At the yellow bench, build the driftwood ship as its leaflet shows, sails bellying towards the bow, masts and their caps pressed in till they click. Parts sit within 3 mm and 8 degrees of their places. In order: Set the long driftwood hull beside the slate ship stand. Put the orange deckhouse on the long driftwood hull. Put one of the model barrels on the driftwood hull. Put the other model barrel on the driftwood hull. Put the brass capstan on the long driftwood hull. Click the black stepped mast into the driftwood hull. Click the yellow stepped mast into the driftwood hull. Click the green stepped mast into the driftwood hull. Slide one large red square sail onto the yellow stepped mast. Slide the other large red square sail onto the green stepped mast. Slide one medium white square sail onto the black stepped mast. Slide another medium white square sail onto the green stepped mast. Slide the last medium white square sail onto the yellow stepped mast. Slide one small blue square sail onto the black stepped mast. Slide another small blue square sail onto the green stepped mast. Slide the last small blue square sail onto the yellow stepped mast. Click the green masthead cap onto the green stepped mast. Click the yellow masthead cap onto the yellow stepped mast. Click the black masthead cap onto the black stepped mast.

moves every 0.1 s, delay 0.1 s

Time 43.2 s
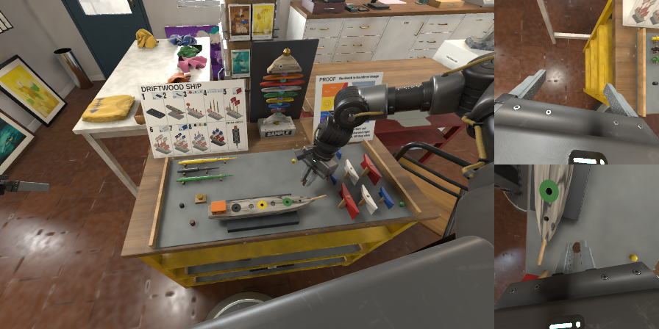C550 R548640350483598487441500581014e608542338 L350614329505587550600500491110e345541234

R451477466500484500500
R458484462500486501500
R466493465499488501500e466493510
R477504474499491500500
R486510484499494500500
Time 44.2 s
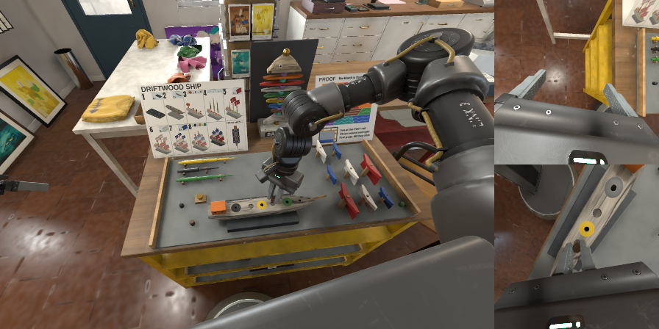C550 R523637331487598483421500562014e587541346 L350614329505587550600500491110e345541234

hold
R500500500
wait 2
R500501500
R500503499
R500505499
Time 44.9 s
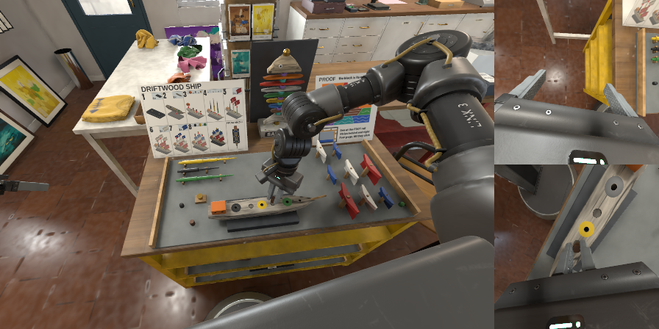C550 R523638331487598483421500562014e587542346 L350614329505587550600500491110e345541234

R500506499
R500507500
R500506500
R500506500
R500506500
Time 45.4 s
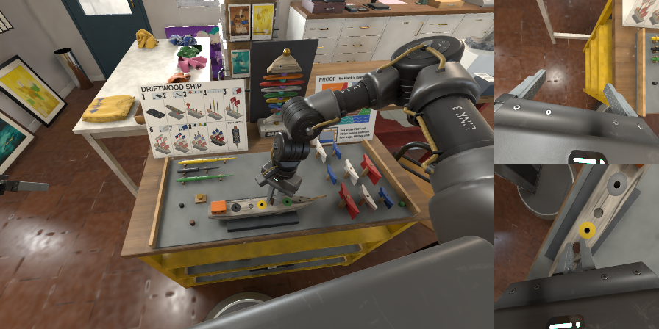C550 R523641331487598483421500562014e587545347 L350614329505587550600500491110e345541234

R500505500
hold
R500500500
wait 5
R500500500500500500524
hold
hold
hold
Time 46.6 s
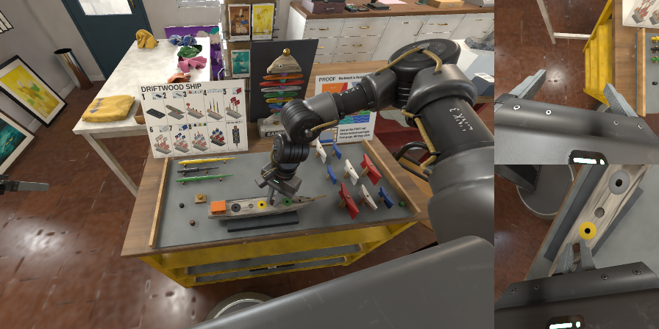C550 R523643331487598483421501562021e586545347 L350614329505587550600500491110e345541234

hold
hold
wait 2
R501490500
R499480499
R488472498501504500500
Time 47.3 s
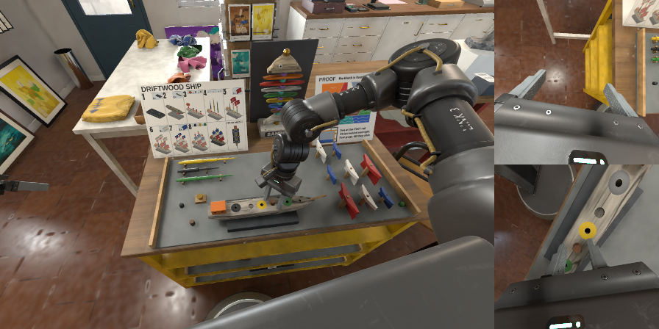C550 R523640331487598483421500562038e587543346 L350614329505587550600500491110e345541234

R474472495501508500500
R456481493500514500500
R442493490500519500500
R434500489500522500500e437501505
R434501490500522500500
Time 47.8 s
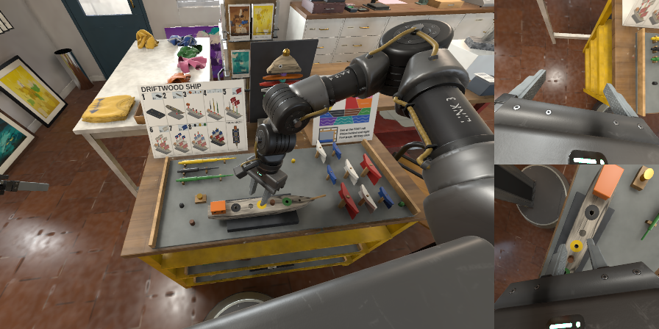C550 R504631328484598487437500577038e567539349 L350614329505587550600500491110e345541234

R434500490500522500500
R435502489501522501500
R436506489501522501500
R440513490501521500500
R449522493500518500500
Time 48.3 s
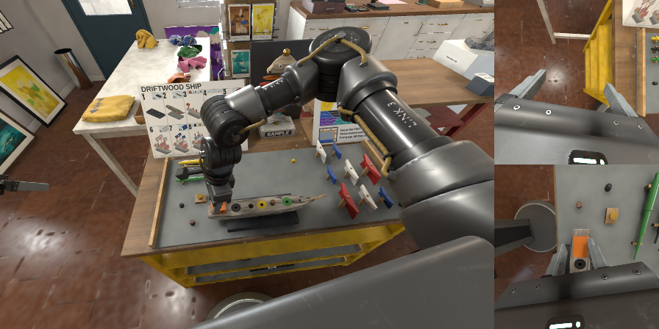C550 R475633323480598493467500594038e542542346 L350614329505587550600500491110e345541234

R461530494500513501500
R476531497501508501500
R489526499501505501500
R497519501
R499513501
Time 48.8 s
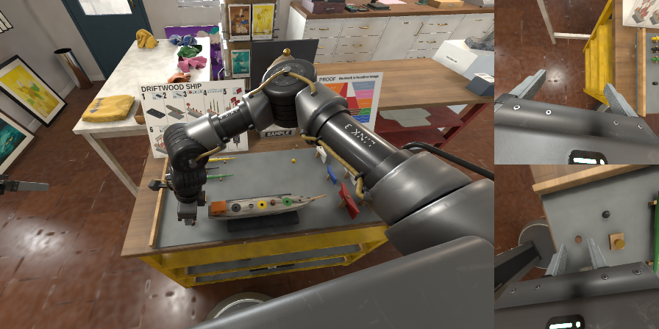C550 R457645320480598498487500599038e524553341 L350614329505587550600500491110e345541234

R500509500
R500506500
R501503500
hold
hold
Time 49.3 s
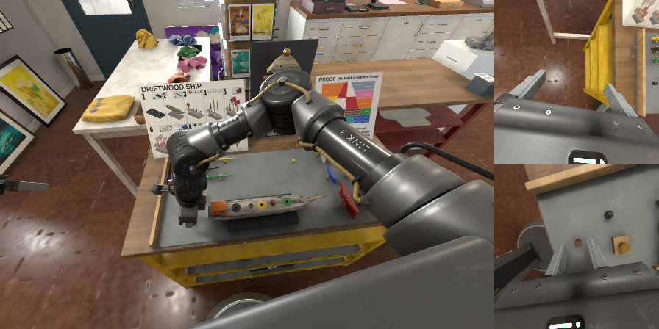C550 R457650320479598498488500599038e524557340 L350614329505587550600500491110e345541234

hold
hold
R500508501
R499516502500500499500
R499519501
R499515500
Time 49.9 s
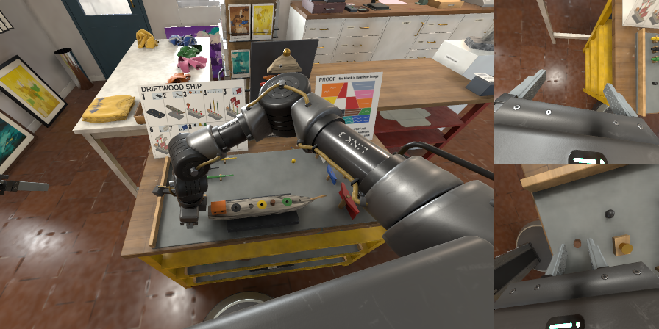C550 R456654321480598498488500599038e523560340 L350614329505587550600500491110e345541234

R500508500
R501503500
hold
hold
hold
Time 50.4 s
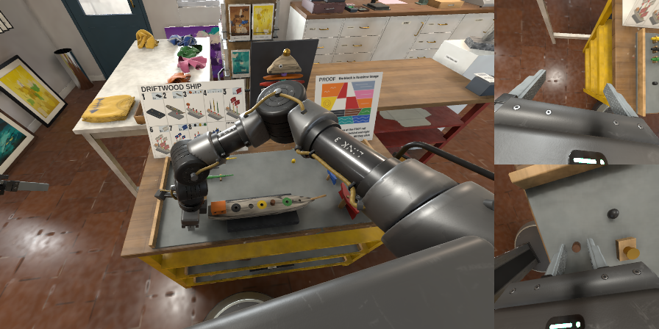C550 R456657321480598498488500599038e523562340 L350614329505587550600500491110e345541234

R500500499500500500462
hold
hold
hold
hold
hold
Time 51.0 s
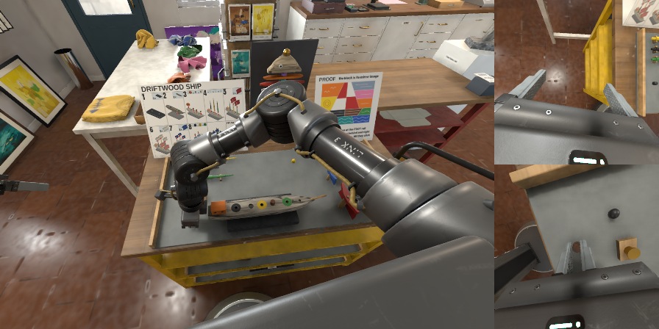C550 R457657321480598498488500599014e523562340 L350614329505587550600500491110e345541234

R500495500
R500486500
R500471501
R501457501e504466504
R509449502499499500500e511459505
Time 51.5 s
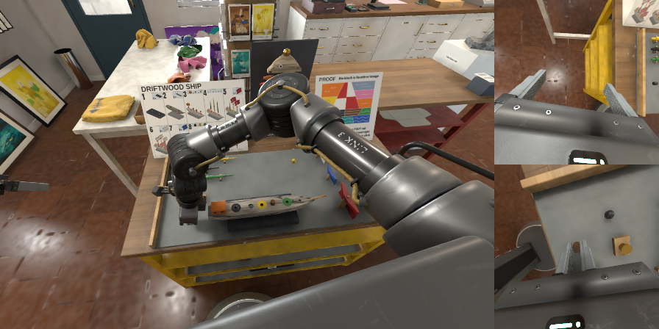C550 R456649321479598498488499599014e523558340 L350614329505587550600500491110e345541234

R524449504499496500500
R542458507499494500500
R557473510500492500500
R565487511500490500500
R568496512499489500500
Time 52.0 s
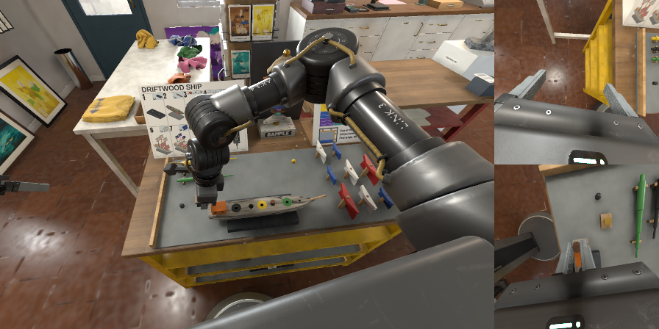C550 R474630324479598496479499598014e539541346 L350614329505587550600500491110e345541234

R565503511499490499500
R558509509499491499500
R546514506500493499500
R531517505500495500500
R518516503500497500500e517508500
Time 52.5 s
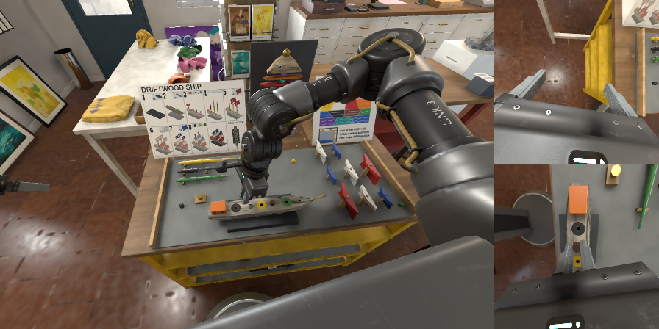C550 R502633328480598493464500593014e568542349 L350614329505587550600500491110e345541234

R508513502
R503509501
R501507500
R501504500
hold
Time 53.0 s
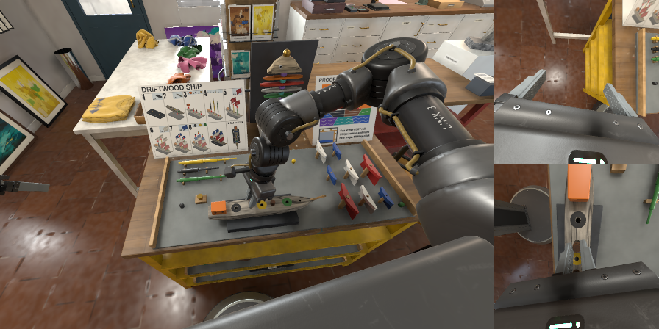C550 R505638329480598492462500593014e573545349 L350614329505587550600500491110e345541234

hold
hold
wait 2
R500501500
R500504500
R500506499
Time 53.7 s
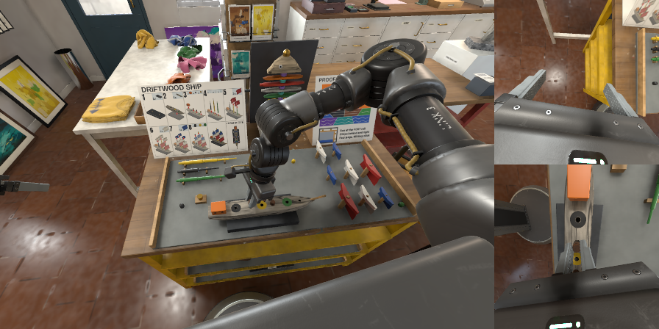C550 R505639329480598492463500593014e573546349 L350614329505587550600500491110e345541234

R501506499
R501505500
R500505500
R500506500
R500506500
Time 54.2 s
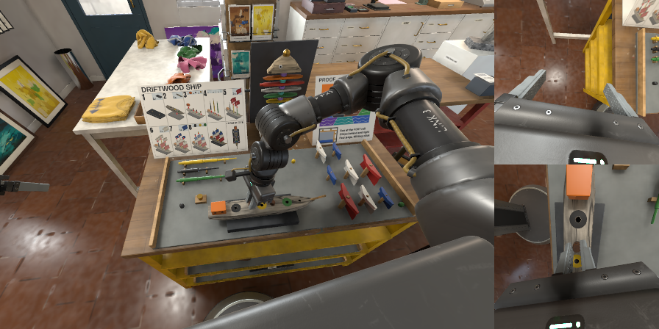C550 R505642329481598492462500593014e573549349 L350614329505587550600500491110e345541234

R500505500
hold
hold
R500500500
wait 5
R500500500500500500524
hold
hold
hold
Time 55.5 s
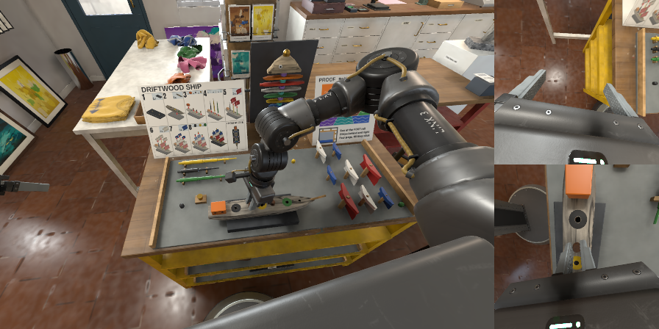C550 R505643329481598492463500593014e573550349 L350614329505587550600500491110e345541234

hold
hold
hold
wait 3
R500491500500500500504
R499481501
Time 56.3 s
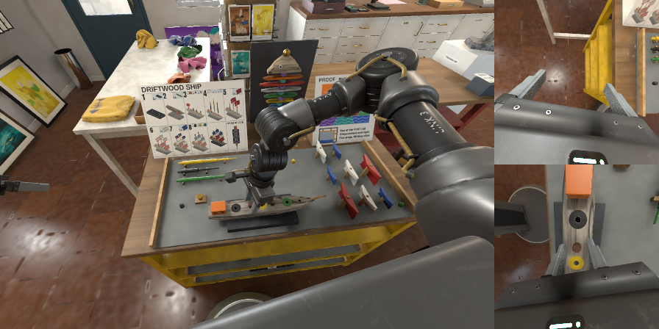C550 R505643329481598492463500593038e573550349 L350614329505587550600500491110e345541234

R494474507500499501500
R487475515499497502500
R475488528498494504500
R464502538497492505500
R454513538497492506500
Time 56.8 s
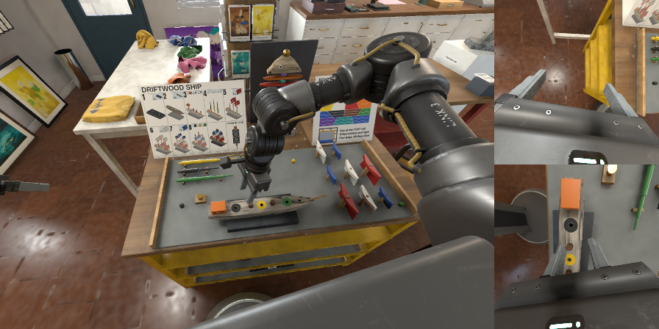C549 R498634337477597489457500591042e569545350 L350614329505586550600500491110e345541235

R448514530497491506500
R443515514497491506500
R442513500497491506500
R449513492497493506500
R458512490498495505500
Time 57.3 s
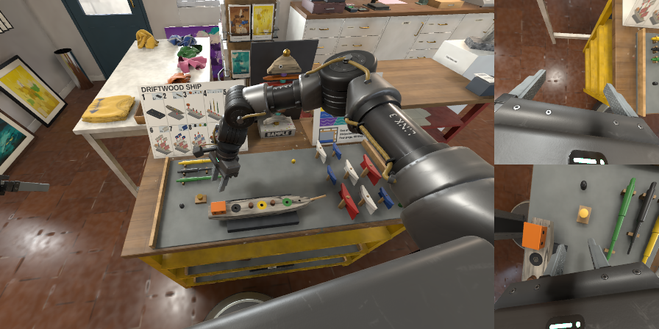C550 R472641346471593479444501583042e547553348 L350614329505587550600500491110e345541234

R471512492499496503500
R480510494499497502500
R488508496
R494507498
R498505499500500501500
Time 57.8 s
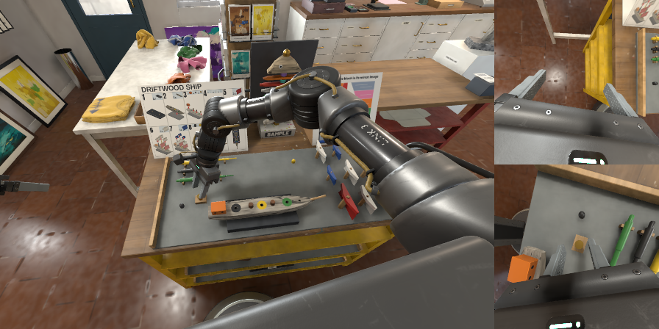C550 R460645343468592475440501580042e539557346 L350614329505587550600500491110e345541234

R499504500
hold
hold
hold
R500507500
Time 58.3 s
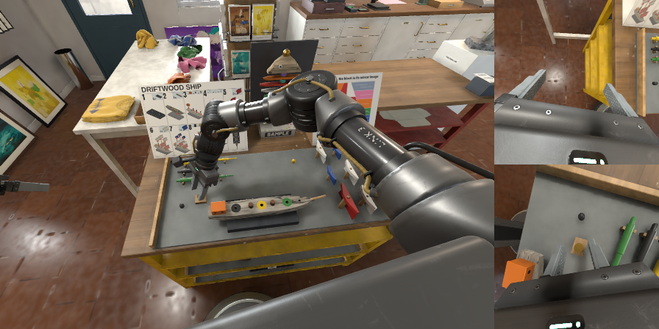C550 R459647343467591475440500580042e538559346 L350614329505587550600500491110e345541234

R500515501
R500518500
R500515500
R500509500
hold
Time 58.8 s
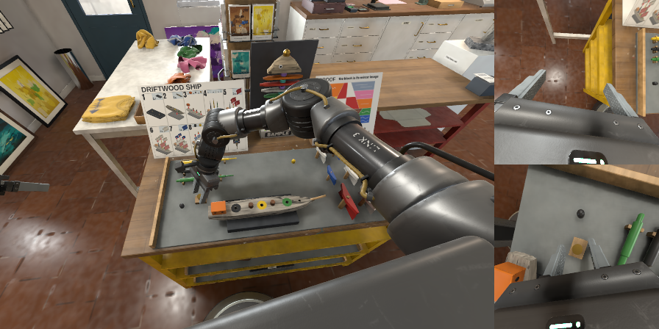C550 R459654343468591475440500580042e537563345 L350614329505587550600500491110e345541234

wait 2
R500500500500500500460
R500500500500500500460
R500500500500500500460
R500500500500500500460
hold
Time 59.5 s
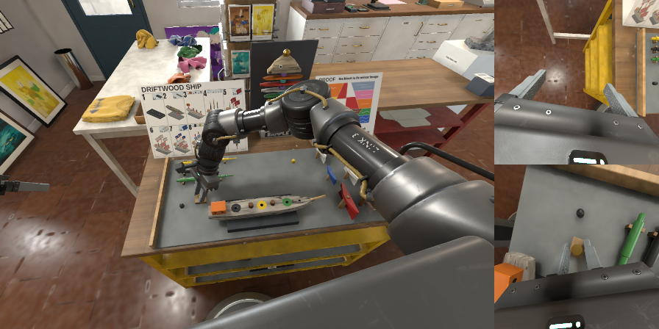C550 R459654343467591475440500580019e537564345 L350614329505587550600500491110e345541234

hold
R500497500
R500493500
R500486500
R500479500
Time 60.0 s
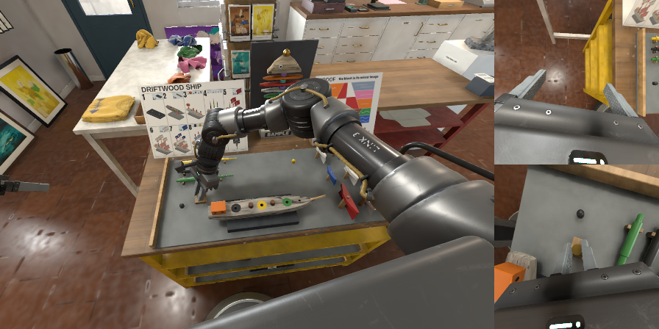C550 R459652343468591475440500580018e537562345 L350614329505587550600500491110e345541234

R509474499
R525471497
R543473496e546476511
R556478494
R564484493
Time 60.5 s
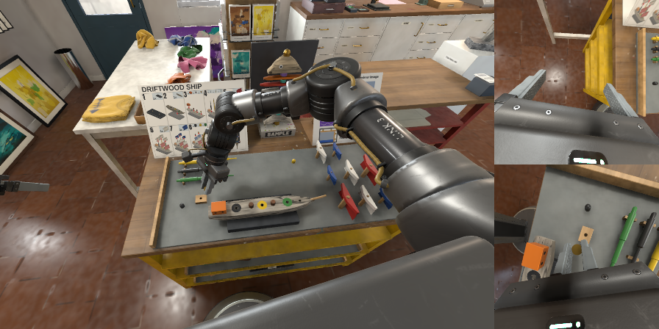C550 R471640342467591476440499580018e548554348 L350614329505587550600499491110e345541234

R566487492
R566489492
R566489492
R566489493
R566489493
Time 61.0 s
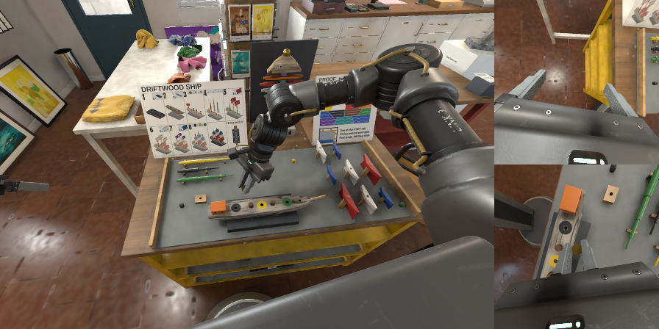C550 R506633338467591476440499580018e587547347 L350614329505587550600500491110e345541234

R567491493
R566492493e561490475
R562495493
R555501493
R543508495
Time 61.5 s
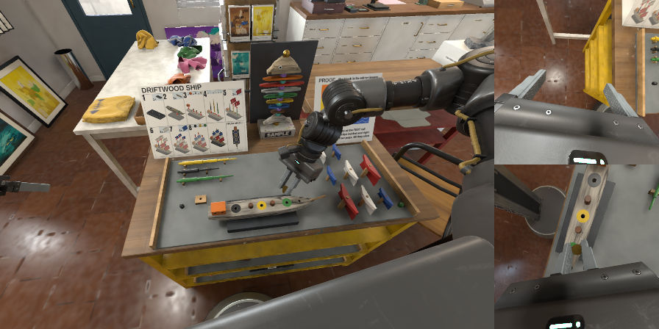C549 R537630335467591476440499580018e615545335 L350615329505586550600500491110e345541234

R529512497
R516514499
R508512499
R503509500
R501506500
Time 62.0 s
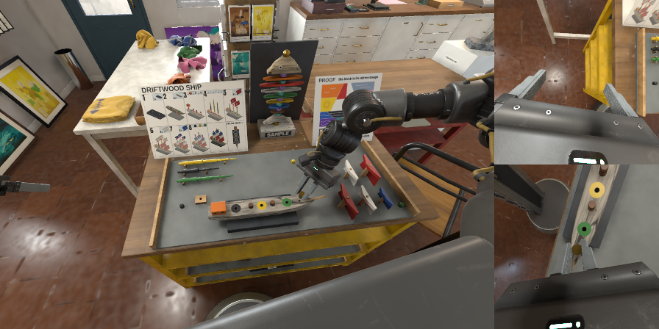C550 R546636333468591475440500580018e622547330 L350615329505587550600500491110e345541234

hold
hold
R500500500
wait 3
R500501499
R500504499
R499506499
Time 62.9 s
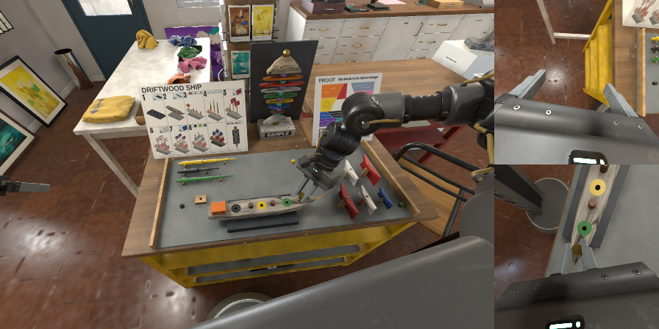C550 R546637333468591475440500580018e621549330 L350615329505587550600500491110e345541234

R499506500
R500506500
R501506500
R500506500
R500506500
